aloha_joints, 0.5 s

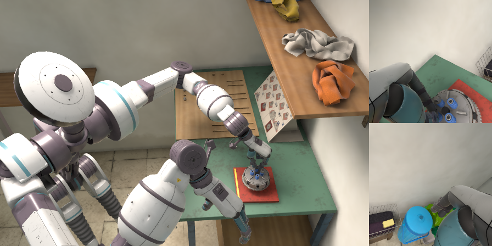R joints 108 14 -58 105 52 -114 70, 686 100 459, 0 1 -100, 100 0 0, 119, tips 21 -14 152, 30 130 154, 6 130 155. L joints -16 70 34 122 44 -67 53, 530 585 127, 0 0 -100, -89 -46 0, 0, tips 23 -46 153, 25 -69 155, 9 -55 80. Torso joints 473. Base. Camera 959 -336 1351, -50 52 -69, 75 66 -4
[-0.286, 1.217, 0.594, 2.134, 0.770, -1.171, 0.918, 0.00, 0.023, -0.046, 0.153, 0.025, -0.069, 0.155, 0.009, -0.055, 0.080, 1.893, 0.251, -1.015, 1.828, 0.903, -1.984, 1.225, 1.00, 0.021, -0.014, 0.152, 0.030, 0.130, 0.154, 0.006, 0.130, 0.155, 0.473, 0.000, 0.000, 0.000]

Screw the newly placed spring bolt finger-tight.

[-0.318, 1.219, 0.624, 2.118, 0.824, -1.112, 0.820, 0.00, 0.026, -0.075, 0.140, 0.030, -0.039, 0.141, 0.009, -0.055, 0.080, 1.894, 0.250, -1.015, 1.826, 0.903, -1.984, 1.224, 1.00, 0.021, -0.014, 0.152, 0.030, 0.130, 0.154, 0.006, 0.130, 0.155, 0.472, 0.000, 0.000, 0.000]
